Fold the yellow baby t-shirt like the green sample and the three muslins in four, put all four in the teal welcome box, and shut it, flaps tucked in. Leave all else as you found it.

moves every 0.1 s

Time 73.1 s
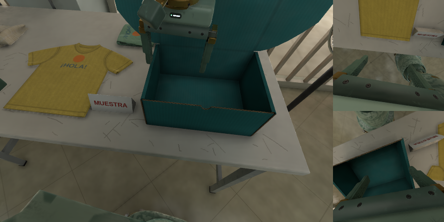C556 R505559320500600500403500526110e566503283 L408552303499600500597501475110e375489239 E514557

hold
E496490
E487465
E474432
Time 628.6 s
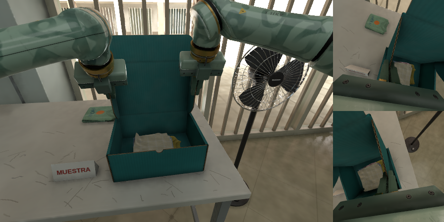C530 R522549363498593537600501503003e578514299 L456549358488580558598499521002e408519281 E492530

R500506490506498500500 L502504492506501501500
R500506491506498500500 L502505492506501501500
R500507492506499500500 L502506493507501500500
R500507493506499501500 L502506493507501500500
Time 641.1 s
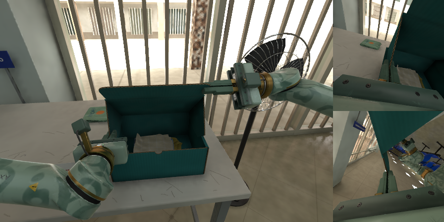C530 R522535340401499488508571430002e614544286 L457572344488523597599498513002e396540279 E492530

R500499499
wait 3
R501500498503499499500
R501501497506499500500
R501502497509499500500
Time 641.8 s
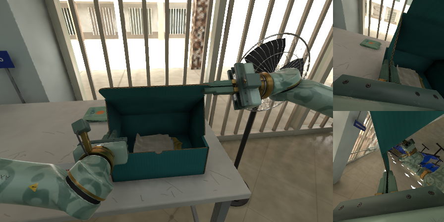C530 R522536340401500488508574433002e614544285 L457572344488522597599498513002e396540278 E492530

R501502496512499500500 L500500499
R501503496513499501500
R501503496512499501500
R501503496512499501500
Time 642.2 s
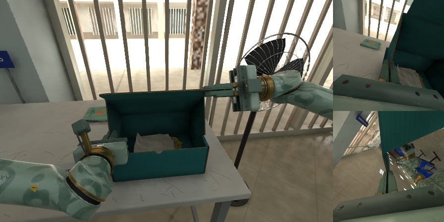C530 R522537339401500488507584447002e614546285 L458572344488522597599498513002e396541278 E492530

R501503496513499501500
R501504496513499501500
R500504497513499502500
R500504497513499502500
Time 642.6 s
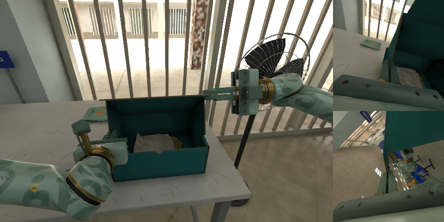C530 R522539338401500488505593463003e615548284 L457572344488522597599498513002e396541279 E492530

R500504497513499501500
R500504497513499501500
R500504497513499502500
R500504498513499502500
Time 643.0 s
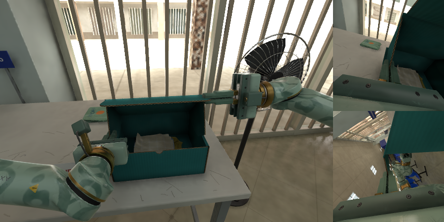C530 R523541337401501488503598480003e616549284 L458572344488522597599498513002e396541279 E492530

R500504498514499502500
R500504498514499502500
R501504498513499502500
R500504499513499501500
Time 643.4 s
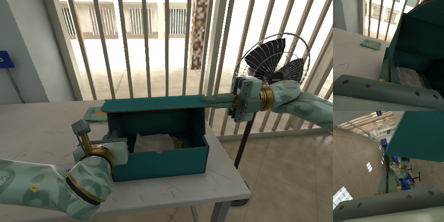C530 R523543337401501488501600498003e616551283 L458572344488522597599498513002e396541279 E492530

R500504499513499501500
R500504499513499502500
R500504499513499502500
R500504499513499502500
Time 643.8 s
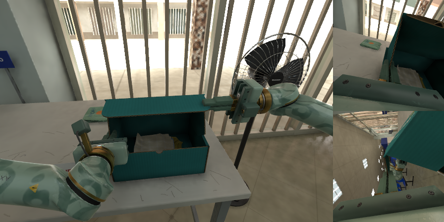C530 R523546337401501488499599516003e615553283 L457572344488522597599498513002e396541279 E492530

R500504500513499502500
R500503500510499502500e499500501
R500502499507500501500
hold
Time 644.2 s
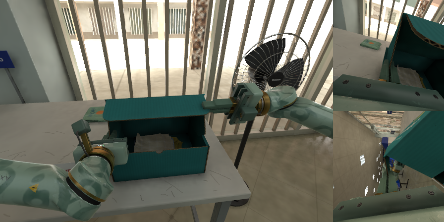C530 R522547337401501488497596529003e615554283 L458572344488522597599498513002e396541278 E492530

R500499499503499500500
hold
hold
hold
hold
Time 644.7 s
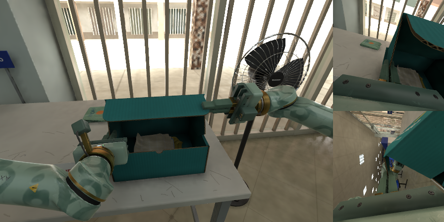C530 R522547337401501488497595531003e615554284 L457572344488522597599498513002e396541279 E492530

hold
R501498498
hold
hold
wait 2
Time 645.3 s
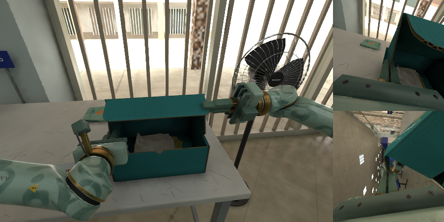C530 R523547337401501488498595530003e615554283 L458572343488522597599498513002e396541278 E492530

R500500499504499501500
R500500499507499502500
R500501500509500503500
R500501500511500503500
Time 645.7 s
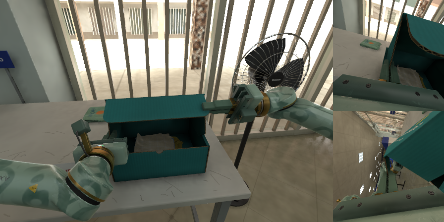C530 R522548337401501488496592539003e615555283 L458572344488522597599498513002e395541278 E492530

R500502500512500503500
R499502501513500503500
R499503501513500503500
R500503502512500503500
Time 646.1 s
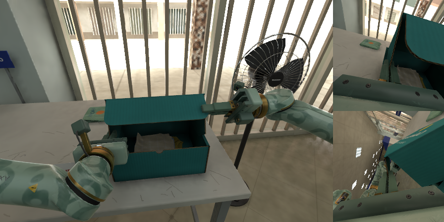C530 R522550338401501487494584554004e614557284 L458572344488522597599498512002e395540278 E492530

R500502502512500503500
R499502502512500503500
R499502502513500503500
R500502502513500503500
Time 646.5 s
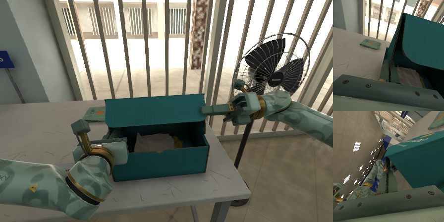C530 R522552339401501487492573568004e613558285 L458572344488522597599498513002e395541278 E492530

R500502502512500503500
R500502502512500504500
R499502502512500504500
R499501503512500503500
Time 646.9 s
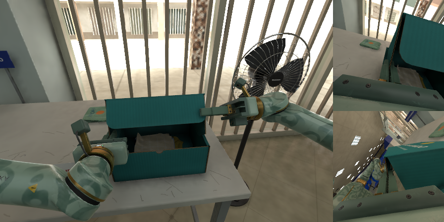C530 R522553341401501487490562578004e612560285 L458572344488522597599498512002e395540278 E492530

R499501503512500503500
R499501503512500503500
R500501502510500503500
R500500501507500503500
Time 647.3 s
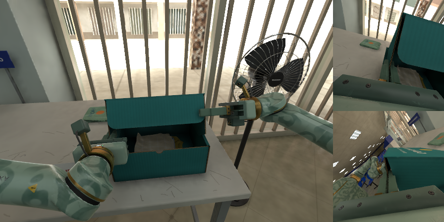C530 R522554342401501487489549587003e610561286 L458572343488522597599498512002e395541278 E492530

hold
R500498499502500502500
hold
hold
R499498499503500503500 L498501500499498500514
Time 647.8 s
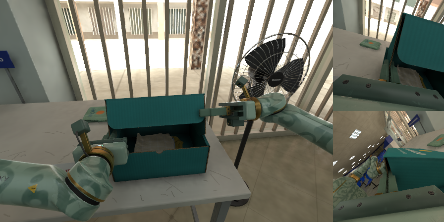C530 R522554342401501488490548587003e610562286 L458572343489522597599498512002e395541278 E492530

R499497499504500503500 L498502500499497500500e505499503
L499500500
L500498497
R501499499501500502500 L502495485
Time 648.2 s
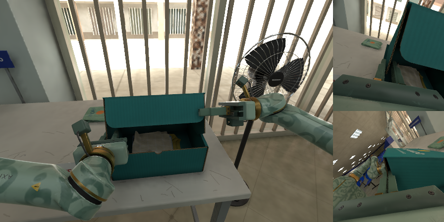C530 R522554342401500488489545589003e610562286 L457573343486523596599498515016e396540279 E492530

L504493472500500500504
R500499499 L505492468499500501500e499502500
L504491470498502503503e499497499
L504489477497504507500e499491499
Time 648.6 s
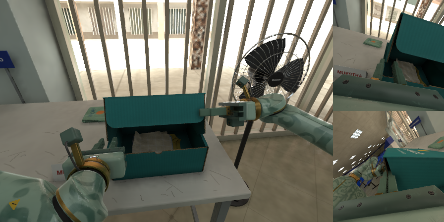C530 R522554342401499488489545589002e610562286 L459570331487524596599500513023e395541278 E492530

L503490483495506510503
L502490487494508512500
L502489489494508512500
R500499499 L502490491494508511500
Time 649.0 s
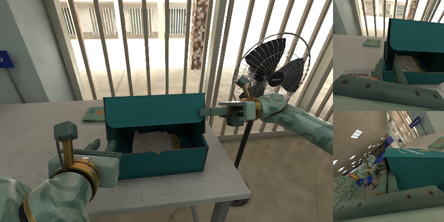C530 R522554342401500488489545589002e610562286 L460565325493530595599517502026e393534276 E492530

R500500499502500502500 L503490494493508511507
R500501498 L503489496493508511500
R500502498503500502500 L504488497494508511505
R500503497504500502500 L507487499494508512500
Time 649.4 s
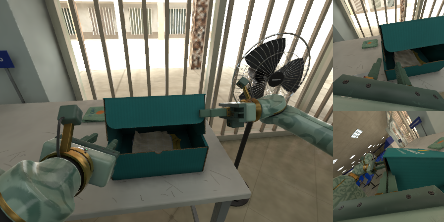C530 R522554342401499488489544589002e611563286 L461561323498538592595531489038e391526273 E492530

R500504497504500502500 L510486500494507512506
R501504497504500502500 L513486501494507511500e508478499
R500505496505500502500 L515487501493508511505
R500506496505500502500 L515489501493508511500
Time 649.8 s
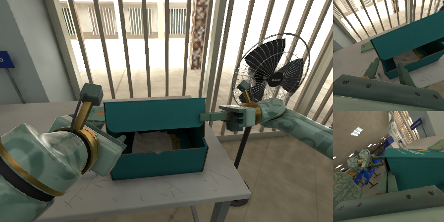C530 R522558341401499488488538592002e611564285 L467555324501548588584547473049e395518273 E492530

R500507496505500502500 L514493501494508511504
R500507496506500502500 L513496502494508511500
R500507496506500502500 L513498502494508511503
R501507496506500502500 L512499502494508511500
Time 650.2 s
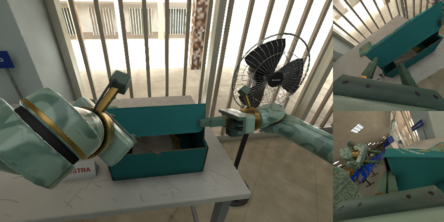C530 R522561339401499488488532594002e612566283 L473553325503557582571557458056e400514274 E492530

R501507496506500502500 L512499503494508511503
R500507497506500502500 L512499504494508511500
R500508497506500502500 L512499504494508511504
R500508497505500502500 L512500505494508511500
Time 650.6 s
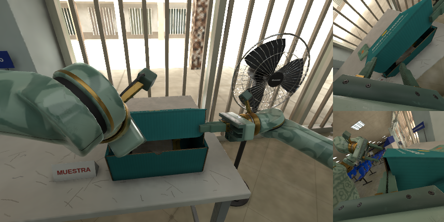C530 R522565338401499488488524596002e612568282 L478553326502565576555563445063e405512277 E492530

R500507497505500502500e501502499 L511500506494508511503
R500506497505500502500 L511499506494508512500
R500506498505500501500 L511499507494508512504
R501505498505500502500 L512499507494508511500
